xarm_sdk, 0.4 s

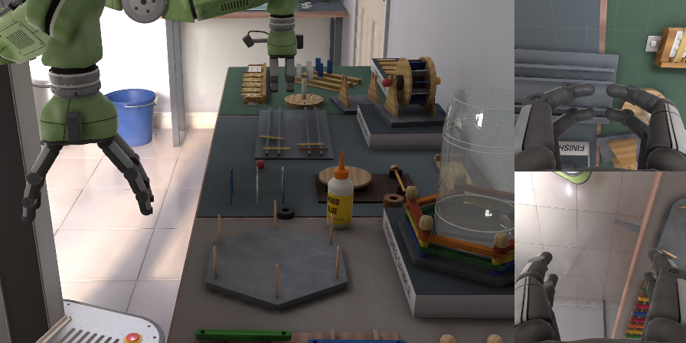R 462 -417 129, 0 0 -100, 89 45 0, 126, tips 18 -74 147, 18 74 147, -18 74 147, -18 -74 147. L 452 388 60, 0 1 -100, -35 94 1, 13, tips 18 14 130, 18 -14 131, -18 -15 130, -18 15 131. Base. Camera 951 -1079 503, -33 86 -39, 93 35 -1
right.set_servo_cartesian([461.6, -416.5, 129.0, -179.9, 0.2, 117.0])
right.set_gripper_position(850)
right.move_thumb(18.4, -73.8, 146.7)
right.move_index(18.4, 73.7, 146.7)
right.move_middle(-18.4, 73.7, 146.7)
right.move_ring(-18.4, -73.7, 146.7)
left.set_servo_cartesian([451.6, 388.3, 60.1, 179.5, 0.0, -159.5])
left.set_gripper_position(86)
left.move_thumb(17.9, 14.4, 130.4)
left.move_index(18.4, -14.4, 130.9)
left.move_middle(-18.4, -14.6, 130.4)
left.move_ring(-18.4, 14.6, 130.6)
base.move(0.0, 0.0, 0.0)

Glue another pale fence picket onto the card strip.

left.set_servo_cartesian([507.9, 300.3, 57.4, 180.0, -0.2, -159.0])
left.set_gripper_position(85)
left.move_thumb(17.9, 13.6, 130.3)
left.move_index(18.4, -14.6, 130.4)
left.move_middle(-18.4, -15.0, 130.5)
left.move_ring(-18.4, 14.3, 130.6)
base.move(-0.1, 0.1, 0.0)
